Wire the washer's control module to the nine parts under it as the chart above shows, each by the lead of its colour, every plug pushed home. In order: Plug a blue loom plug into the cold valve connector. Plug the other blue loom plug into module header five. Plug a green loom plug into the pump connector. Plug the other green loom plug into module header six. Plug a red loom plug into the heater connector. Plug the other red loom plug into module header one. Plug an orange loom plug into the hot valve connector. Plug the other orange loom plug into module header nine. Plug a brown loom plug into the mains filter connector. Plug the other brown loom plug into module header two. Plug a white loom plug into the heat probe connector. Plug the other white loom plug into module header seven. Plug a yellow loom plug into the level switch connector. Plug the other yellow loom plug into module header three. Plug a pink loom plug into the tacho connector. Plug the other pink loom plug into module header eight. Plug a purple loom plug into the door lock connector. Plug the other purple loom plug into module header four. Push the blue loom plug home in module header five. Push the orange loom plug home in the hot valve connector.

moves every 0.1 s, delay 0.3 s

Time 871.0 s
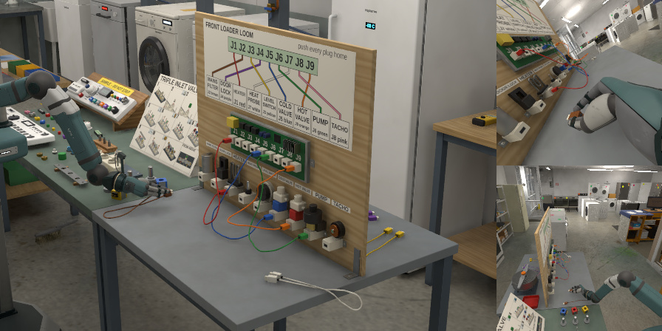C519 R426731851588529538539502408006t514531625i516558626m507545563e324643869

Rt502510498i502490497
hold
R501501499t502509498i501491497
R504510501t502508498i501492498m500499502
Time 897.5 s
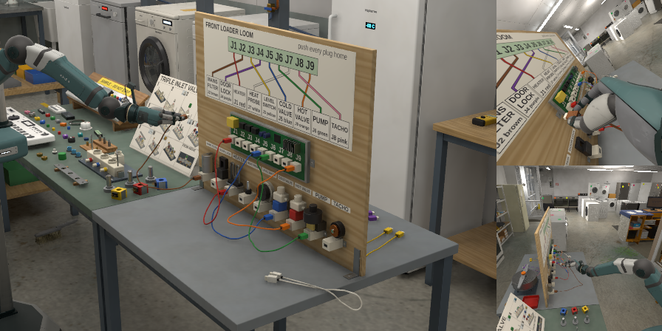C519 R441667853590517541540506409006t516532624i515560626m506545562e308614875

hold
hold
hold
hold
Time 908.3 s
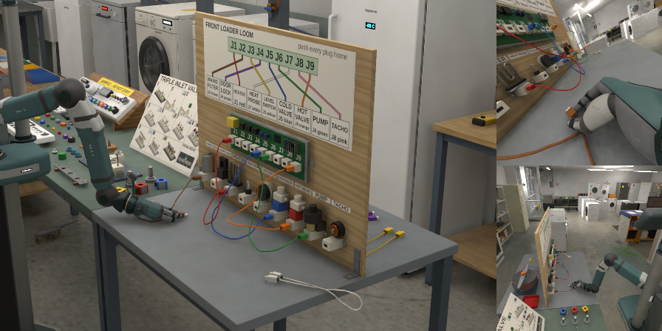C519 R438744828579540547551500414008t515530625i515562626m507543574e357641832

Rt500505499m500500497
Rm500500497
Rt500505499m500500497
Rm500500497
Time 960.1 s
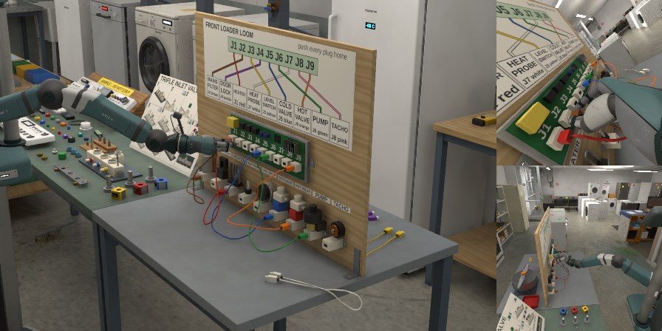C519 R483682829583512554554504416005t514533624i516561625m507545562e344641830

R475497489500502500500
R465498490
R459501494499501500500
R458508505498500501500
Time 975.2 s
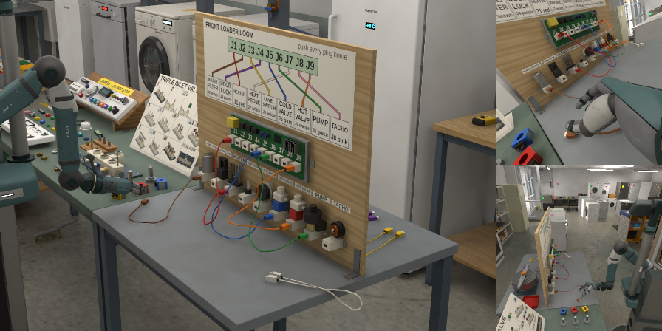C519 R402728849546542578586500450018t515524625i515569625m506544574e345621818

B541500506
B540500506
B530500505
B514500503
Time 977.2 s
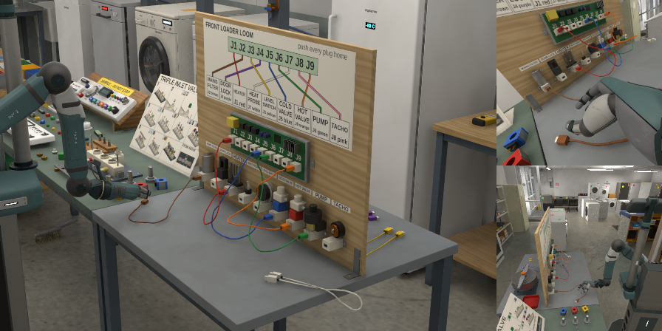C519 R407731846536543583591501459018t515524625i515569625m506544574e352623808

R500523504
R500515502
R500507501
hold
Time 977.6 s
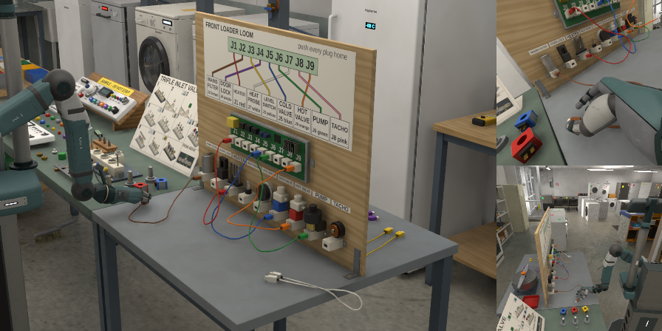C519 R406738856530544585594502465018t515524625i515569625m506544574e354632815

hold
hold
R500500500500500499500
R500500500499499498500
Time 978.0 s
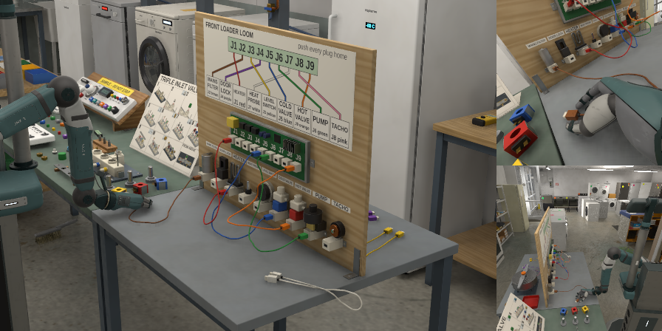C519 R406744857530544585594502466018t515524625i515569625m506544574e355636816

hold
R500500500500500499500
hold
hold
R500499500
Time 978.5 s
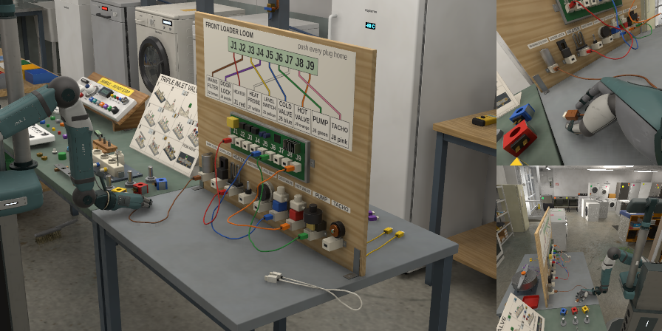C519 R406744857530544584594500467018t515524625i515569625m506544574e356636816

hold
R500499499500500501500
hold
R499500500
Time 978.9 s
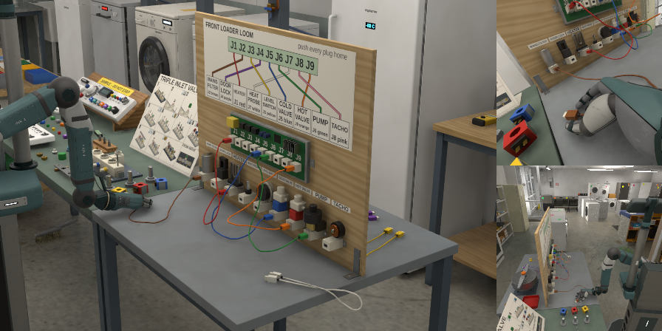C519 R406744857530544585594500467018t515524625i515569625m506544574e356636816

hold
R500500500
hold
Rt500506500i500495500
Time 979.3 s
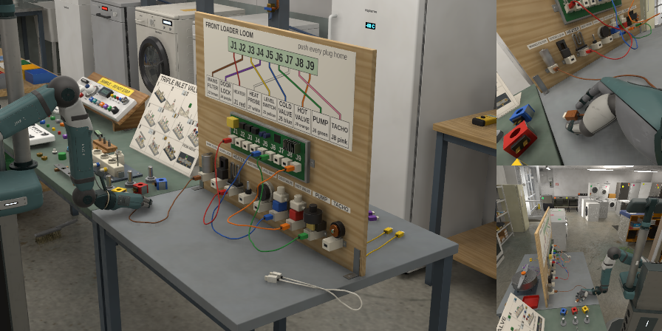C519 R406744856530544585594500466018t515524625i515569625m506544574e355636816

hold
Rt500506500i500495500
Rt500505500i501495500
Rt500504500i501495500
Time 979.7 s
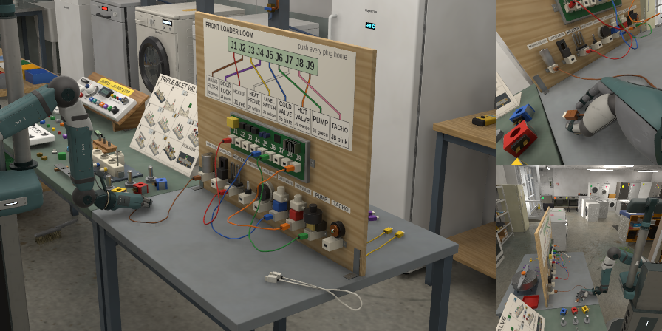C519 R406744856530544585594500466017t515524625i515569625m506544574e355636816

Rt500505500i501495500
Rt500501500i500499500
Rt500505498i500494498m500500499
Rt501509497i501490497m500500497
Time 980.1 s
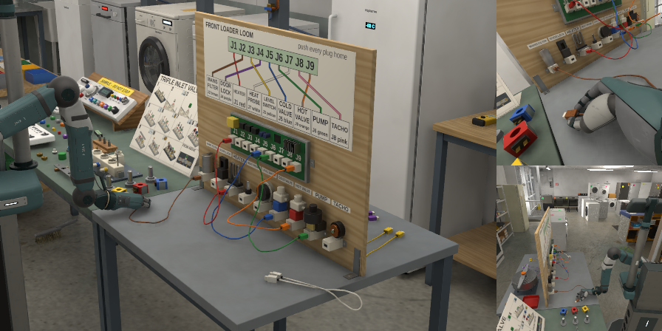C519 R406744856530544585594500466008t515531625i516563626m506544574e355636816

Rt501512496i502489496
Ri502489497m500500497
Rm500500497
Ri501490497m500500497
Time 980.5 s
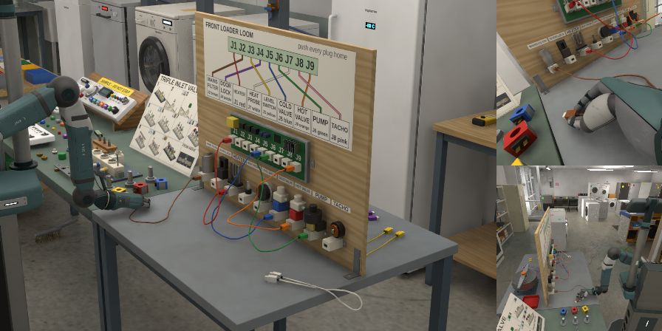C519 R406744856530544585594500466005t515532624i516561625m506544573e355636816

Rt501510497m500500497
hold
R502497501t501514496i502485495m500500497
R505493503t501515495m500500497
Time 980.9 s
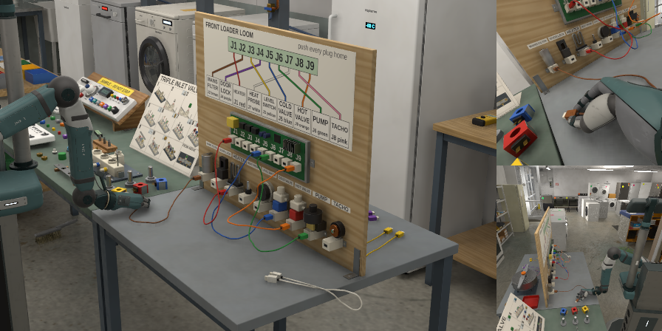C519 R406744856530544585594500466005t516533624i516561626m506544569e355636816

R510484506i502484494
R517474509501500500500t501516495m500500497
R524465503502502500500
R529459490503505499500
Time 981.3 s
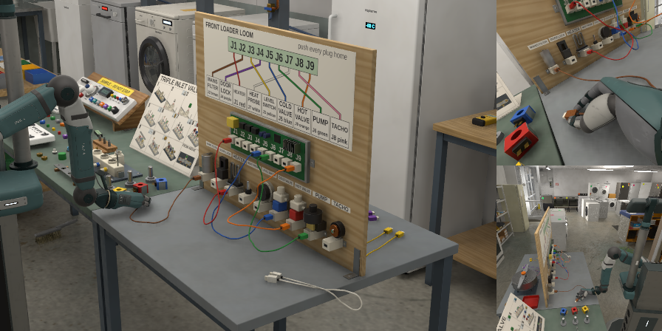C519 R407743857530544585594500466005t515533624i516560625m506544567e355635816

R530457478504507499500
R529457469505509499500
R527458465505509499500
R526459464505510498500
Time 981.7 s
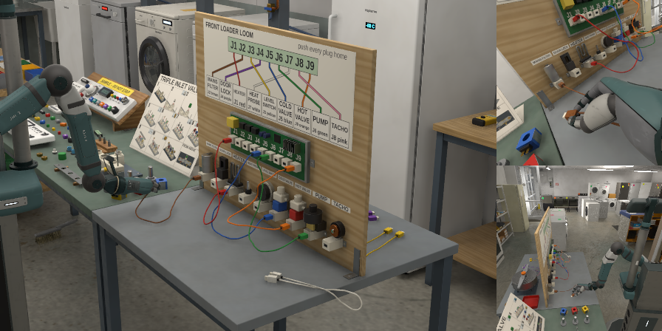C519 R417729857534542584593501463004t515533624i516560625m506544563e351625811

R525460463505509498500
R524460462505509498500
R523460461505509498500
R522460460505509498500
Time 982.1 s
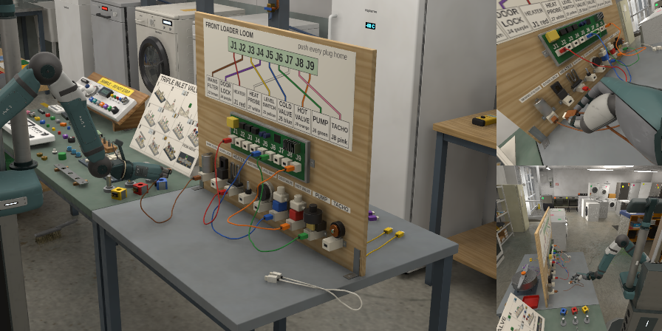C519 R429710843546535582587502451004t515533624i516560625m506544563e347613800

R521460459505509498500
R519460458505509498500
R518461458504509498500
R517462458504509497500
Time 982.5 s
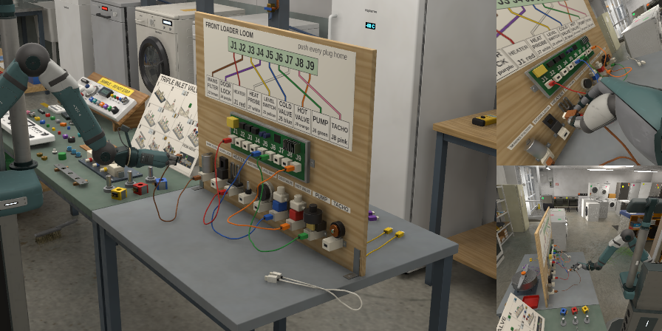C519 R438694829556528578580504441004t515533624i516560625m506544563e340605791

R514466462504508497500
R510474470503506498500
R506483480502504499500
R502493491
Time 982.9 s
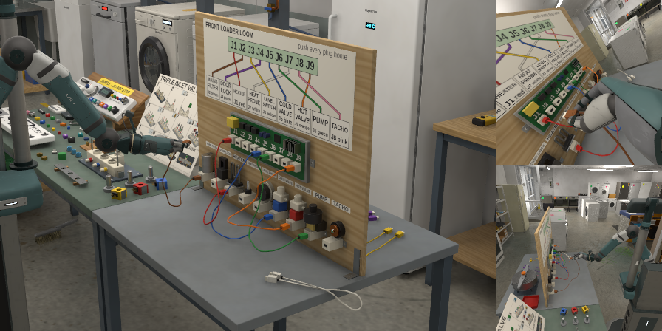C519 R448675809568520570571506430004t515533624i516560625m506544563e333599783

R501498497
R500500499
hold
hold
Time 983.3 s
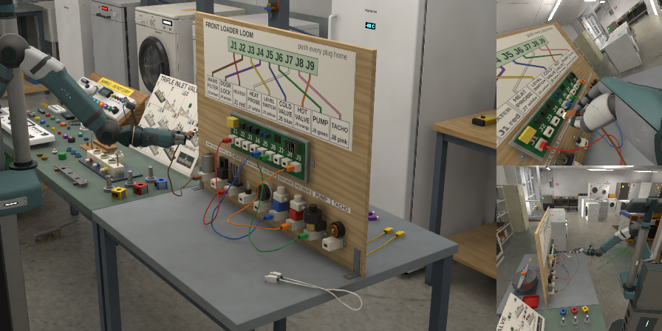C519 R450667800573517567567507426004t515533624i516560625m506544563e330597781

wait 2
B494500497
B483500493
B470500487
B460501483
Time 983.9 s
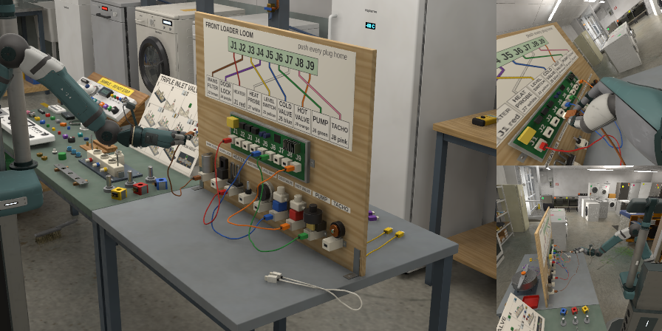C519 R450667800573517567567507426004t515533624i516560625m506544563e330597781

B451501478
R500500499 B444501476
B438501475
B435502473
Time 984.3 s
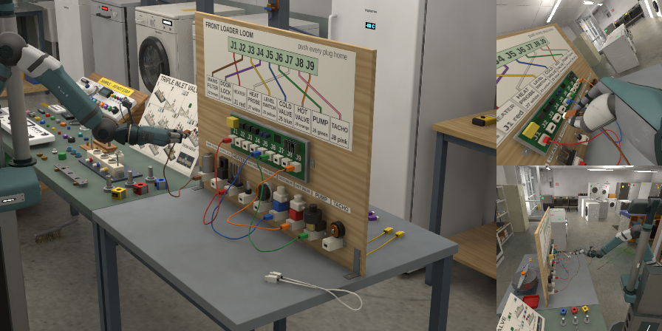C519 R447667804574517565565507424004t515533624i516560625m506544563e325597790

B436502472
B438502474
B442501478
B448501480
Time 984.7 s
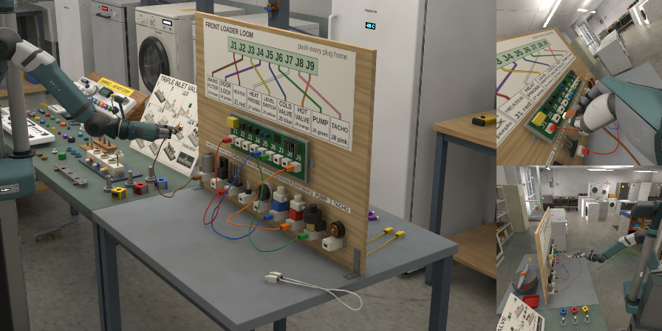C519 R439667815579517559559507420004t515533624i516560625m506544563e316597811

B458501482
R500500498 B468501486
B479500492
B491500497
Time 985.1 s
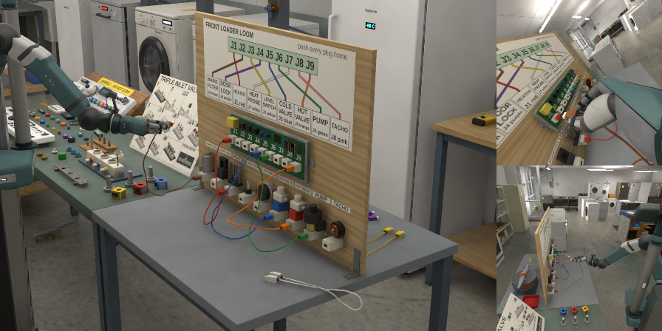C519 R430667829584517552552507415004t515533624i516560625m506544563e308597832

Rt503516495m500501499
hold
hold
hold
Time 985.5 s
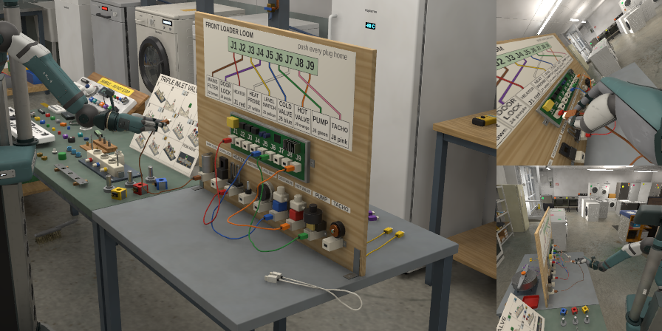C519 R427667834585517550549507413004t515533624i516560625m506544563e306597841

hold
hold
hold
hold
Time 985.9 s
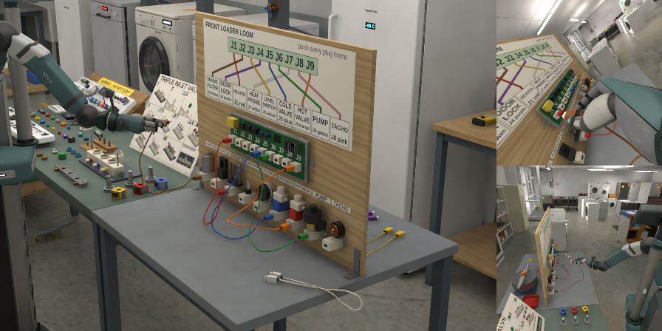C519 R427667834585517550549507413005t516533624i516560625m506545562e306597840

hold
hold
R511504492499501501500
R524508483498502502500
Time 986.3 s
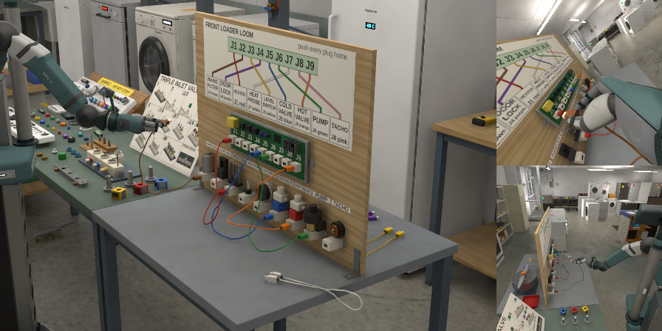C519 R427667833585517550549507413005t516533624i516560625m506545562e306597840

R536513472498503503500
R542516465497504503500
R545517461497504503500t501516495
R547518464497504503500
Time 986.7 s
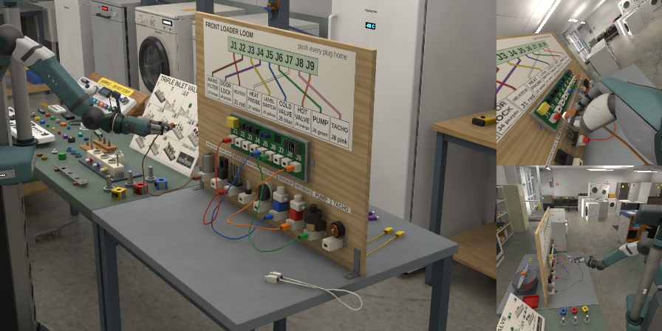C519 R434669829586519548547506412005t516533624i516560625m506545562e310600839

R550520484498501502500
R552520505499498501500
R549516520499496501500
R543511526499495500500
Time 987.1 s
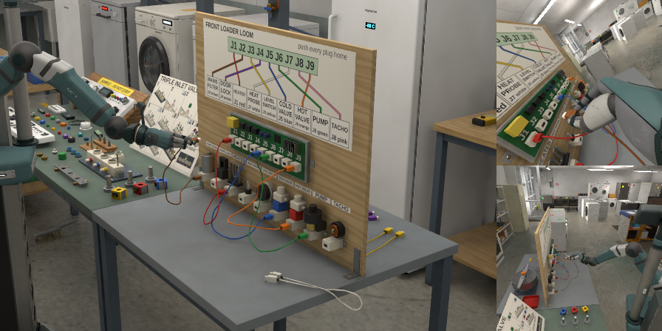C519 R452676815587525543543505410005t516533624i516560625m506545562e324612833

R531505521
R519501513500498499500
R509499506
R502499502
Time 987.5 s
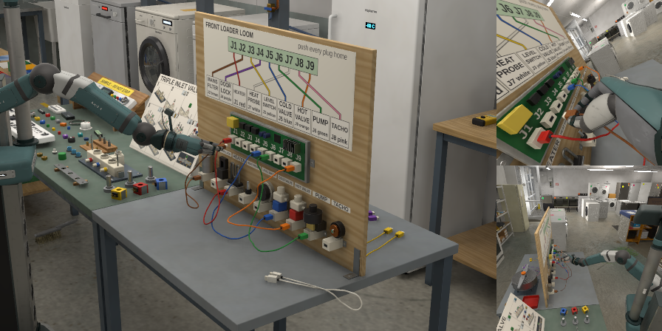C519 R475684823584527548548504413005t516533624i516560625m506545562e338629834

R500499500500500500500
R499499500
hold
hold
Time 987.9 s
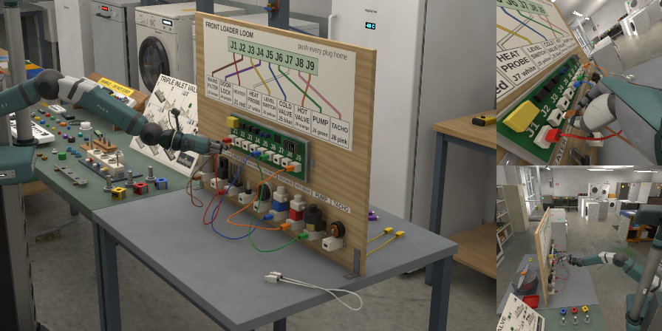C519 R479684825583526549550504413005t516533624i516560625m506545562e341635835

hold
R503500502499500499500
R505500503498499498500
R506500504
R506500504
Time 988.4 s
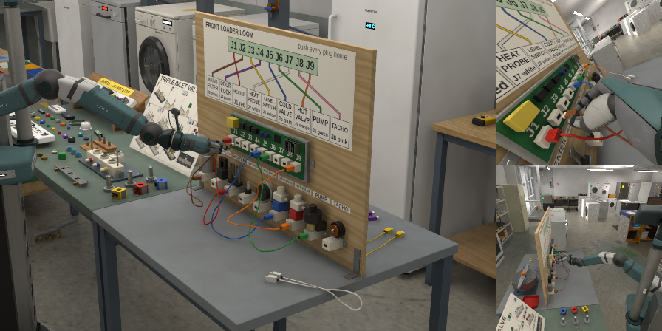C519 R479684825583526549550504413005t516533624i516560625m506545562e341634835

R505500504
R505499503501500499500
R503498502503500497500t500516495
R502497502505501495500
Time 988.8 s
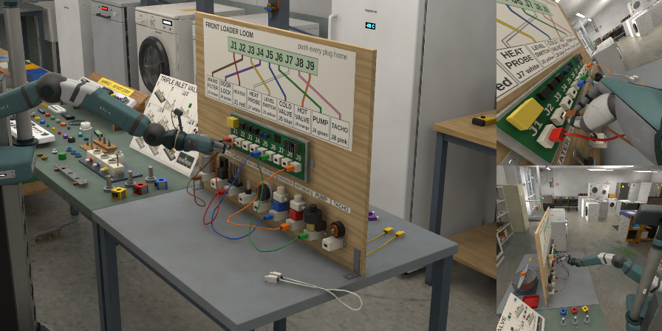C519 R481684827583526549551502414005t516533624i516560625m506545562e342637836

R502498502506501493500
R502499502505501493500
R502499502503500496500
hold
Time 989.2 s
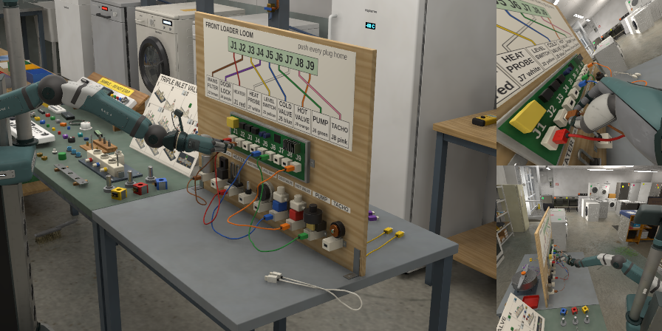C519 R482683827584519550550504414005t514533624i516560625m506545562e343639836

hold
Rt505515495
hold
hold
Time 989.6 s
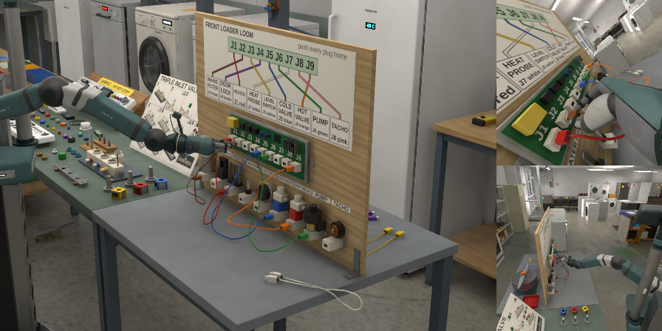C519 R482683828585513550550504414005t513533624i516560625m506545562e343640836

R502499501501500500500
R501499500502500500500
R500499500503500501500
R500499500503500502500
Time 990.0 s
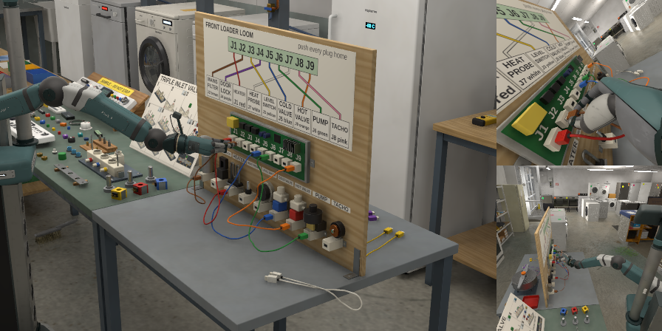C519 R482683828585513550550504414005t514533624i516560625m506545562e343641836

R501499500502500502500
R501499501502500501500
hold
R502499502
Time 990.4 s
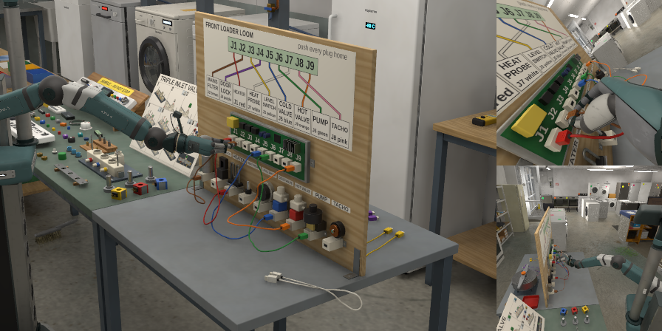C519 R482683828585513550550508414005t514533624i516560625m506545562e343640836

hold
R503499502
hold
hold
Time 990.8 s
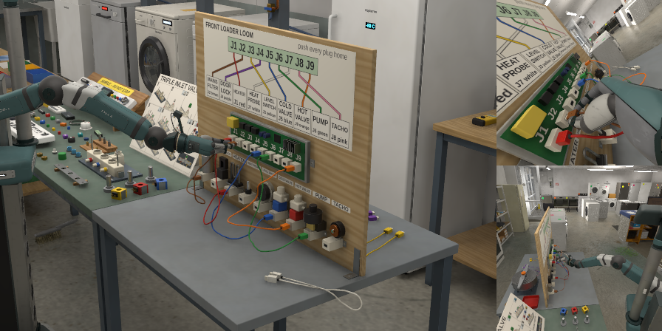C519 R482683828585513550549511414005t514533624i516560625m506545562e343640836

Rt504518494i503483493
Rt505520493i504481492
R503499502t505521493
R504499502499500499500t503521493i503480493
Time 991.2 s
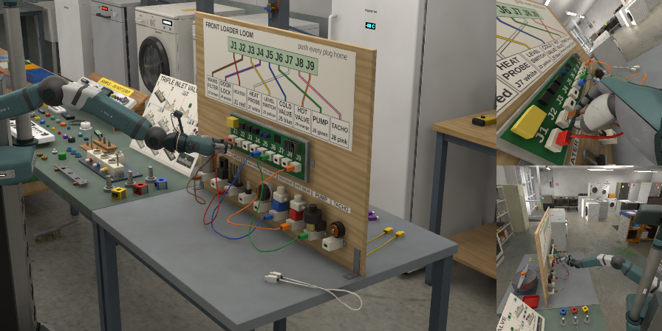C519 R482683828585513550549511414005t514533624i516560625m506545562e343640836

R504499503
R504499503499500499500
hold
hold
